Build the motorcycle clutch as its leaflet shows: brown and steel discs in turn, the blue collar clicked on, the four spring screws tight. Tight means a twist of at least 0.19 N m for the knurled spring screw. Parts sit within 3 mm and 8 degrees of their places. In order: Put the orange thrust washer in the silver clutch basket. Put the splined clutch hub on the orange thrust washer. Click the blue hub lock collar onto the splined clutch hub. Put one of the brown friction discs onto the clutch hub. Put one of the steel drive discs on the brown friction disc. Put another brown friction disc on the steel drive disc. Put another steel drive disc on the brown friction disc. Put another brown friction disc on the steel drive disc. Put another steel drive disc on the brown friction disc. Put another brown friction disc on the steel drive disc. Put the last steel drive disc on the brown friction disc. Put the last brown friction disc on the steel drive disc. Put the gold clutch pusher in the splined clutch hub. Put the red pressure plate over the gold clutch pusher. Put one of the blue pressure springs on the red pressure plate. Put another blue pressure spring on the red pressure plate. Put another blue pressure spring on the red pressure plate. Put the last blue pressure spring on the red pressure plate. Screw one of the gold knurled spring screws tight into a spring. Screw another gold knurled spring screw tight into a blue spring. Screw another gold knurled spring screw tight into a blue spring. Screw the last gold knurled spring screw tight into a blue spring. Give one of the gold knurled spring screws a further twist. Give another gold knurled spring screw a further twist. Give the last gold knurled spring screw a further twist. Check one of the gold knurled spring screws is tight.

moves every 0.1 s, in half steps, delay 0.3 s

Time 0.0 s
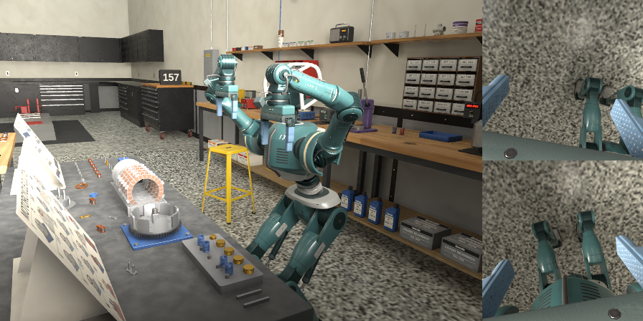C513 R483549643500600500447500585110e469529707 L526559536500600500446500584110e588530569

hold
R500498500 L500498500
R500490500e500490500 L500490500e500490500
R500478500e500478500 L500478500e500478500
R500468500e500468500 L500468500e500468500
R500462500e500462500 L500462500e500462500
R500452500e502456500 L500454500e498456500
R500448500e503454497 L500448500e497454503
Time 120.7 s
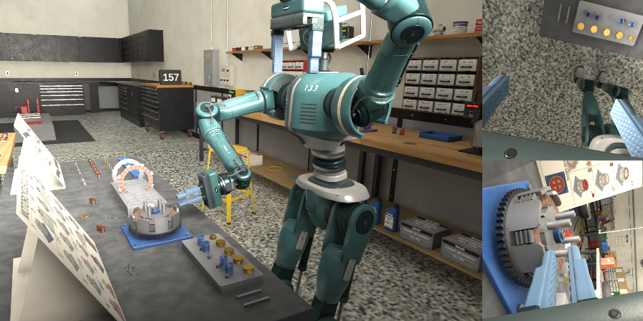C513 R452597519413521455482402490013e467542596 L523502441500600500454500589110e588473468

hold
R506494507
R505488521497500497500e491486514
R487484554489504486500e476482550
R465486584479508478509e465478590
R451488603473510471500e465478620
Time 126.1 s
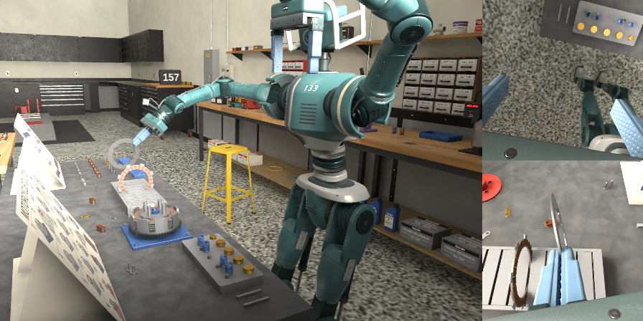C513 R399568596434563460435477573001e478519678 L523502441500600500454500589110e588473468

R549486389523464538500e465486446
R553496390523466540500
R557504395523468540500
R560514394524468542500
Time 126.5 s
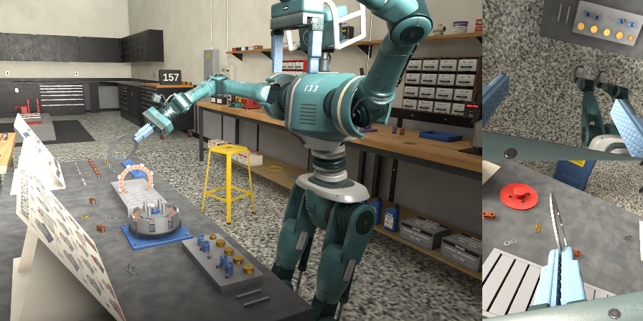C513 R408562572430553452428449547001e471516668 L523502441500600500454500589110e588473468

R559522399524470542500e466512413
R564530400524472542500
R565538406524476542500
R566546409524478542500e479530398
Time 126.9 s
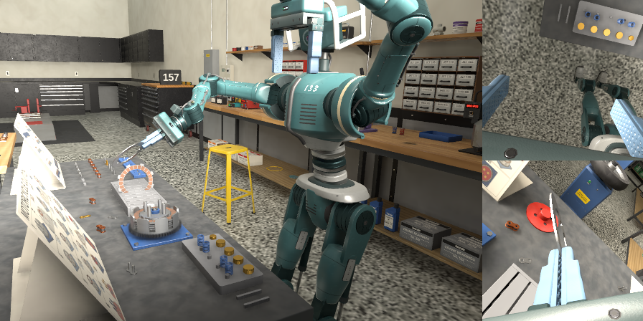C513 R422565547428539443443420517001e463518652 L523502441500600500454500589110e588473469

R565552416521480540500e488534392
R566558420521482538500e497536394 Le500498500
R558560432517486531500e505540403
R547554446513490524500
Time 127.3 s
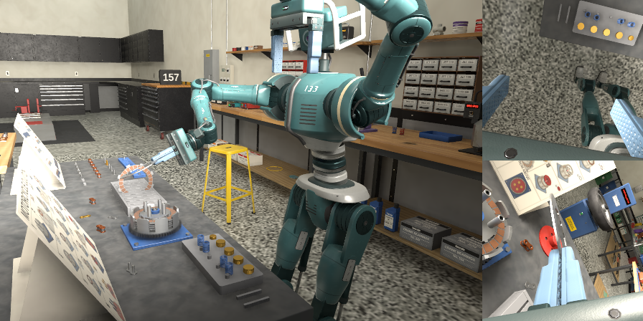C513 R436576528427528437469405494001e459524630 L523502441500600500454500589110e588473469

R530544469507494515500
R513532487
R503516497
hold
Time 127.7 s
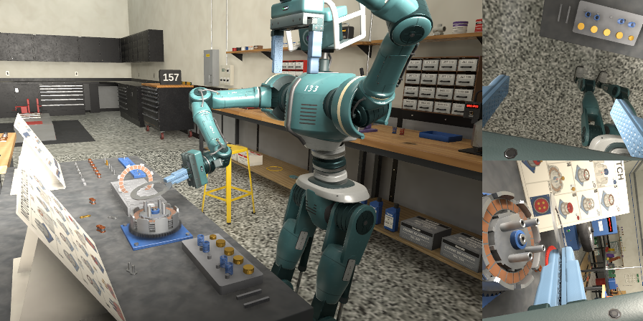C513 R444585519428522434484402485001e460532613 L523502441500600500454500589110e588473469

hold
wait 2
R498498502
hold
hold
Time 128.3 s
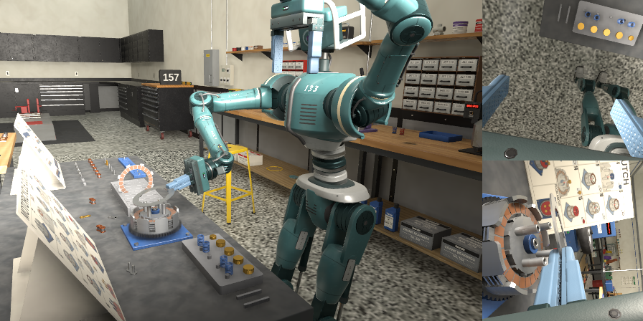C513 R444588518428522434484402485001e461534612 L523502441500600500454500589110e588473469

R498500500
hold
hold
R500508500498498502500
R502516500497498505500
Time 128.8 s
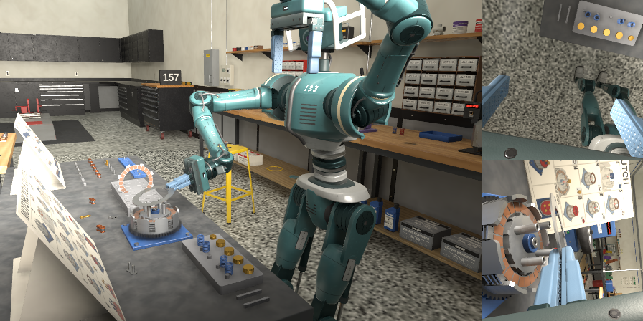C513 R444587518428522434484402485001e460533613 L523502441500600500454500589110e588473469

R502528500497500505500
R500538498497500503500
R500538498
R502532500e506516488
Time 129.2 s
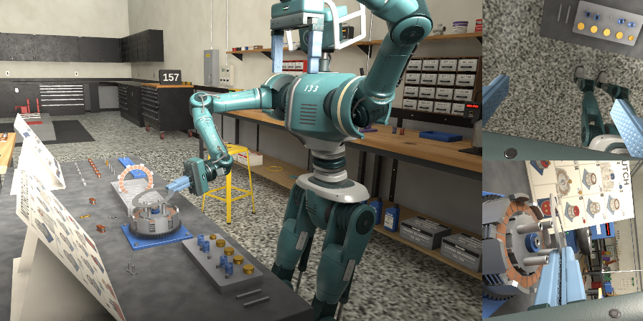C513 R444590518428520433486402486001e461537612 L523502441500600500454500589110e588473469

R502520500e504508491
R500512500
R500506500
hold
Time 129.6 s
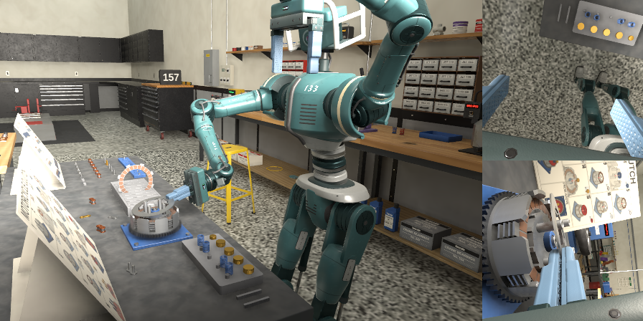C513 R444597518428519433487402487001e462541610 L523502441500600500454500589110e588473469

hold
R500500500500500500514
R500500500500500500512
hold
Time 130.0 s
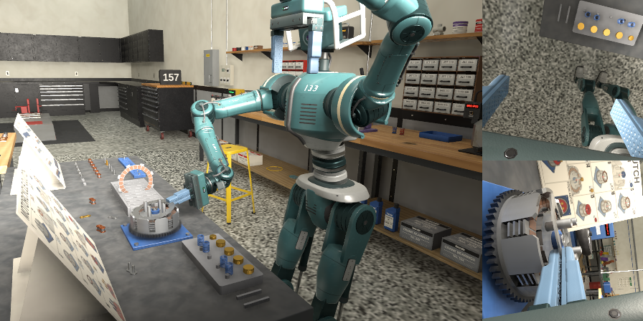C513 R444598518428519433487402487001e462542610 L523502441500600500454500589110e588473469

hold
R500498502
R508496508
R516496517
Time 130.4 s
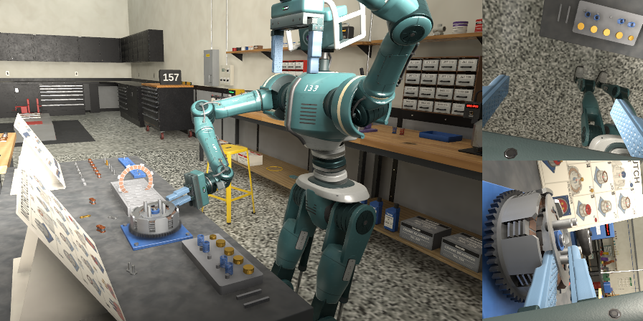C513 R444598518428519433487402487013e462542610 L523502441500600500454500589110e588473469

R521494522e499512521
R521494520e499518525
R513496511e500514518
hold
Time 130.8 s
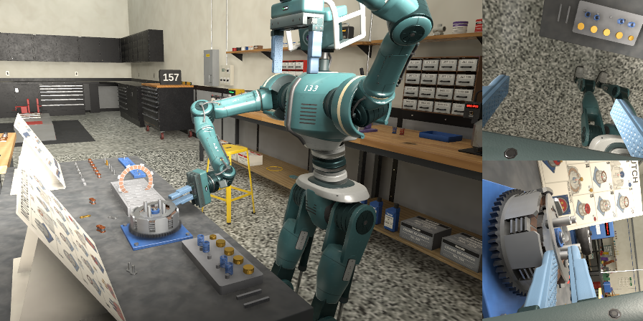C513 R447597521428519433487402487013e462542613 L523502441500600500454500589110e588473469

R500500500
hold
hold
hold
hold
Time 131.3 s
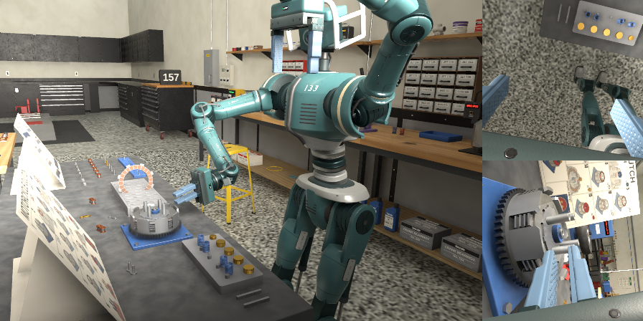C513 R449597523428519433487402487013e462544615 L523502441500600500454500589110e588473469

R502502500
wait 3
R504492509
R505486521497502495500
R492482547489508480500
